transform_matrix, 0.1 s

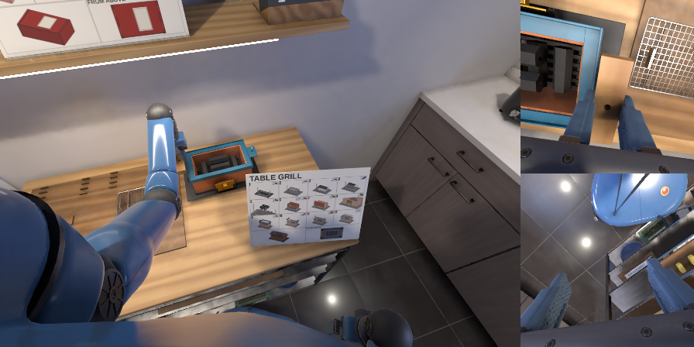R 175 -214 988, 0 0 -100, 0 100 0, 94. L 590 463 1033, -1 0 -100, -52 85 0, 31. Base. Camera 102 17 1739, 57 14 -81, 24 -97 0
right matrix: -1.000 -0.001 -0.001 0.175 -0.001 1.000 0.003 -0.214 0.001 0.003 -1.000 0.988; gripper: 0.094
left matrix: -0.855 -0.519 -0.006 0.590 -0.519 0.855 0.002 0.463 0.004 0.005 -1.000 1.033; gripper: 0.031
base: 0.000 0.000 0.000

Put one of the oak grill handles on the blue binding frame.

right matrix: -1.000 -0.001 -0.001 0.174 -0.001 1.000 0.003 -0.214 0.001 0.003 -1.000 0.989
left matrix: -0.855 -0.519 -0.006 0.590 -0.519 0.855 0.002 0.464 0.004 0.005 -1.000 1.026; gripper: 0.022
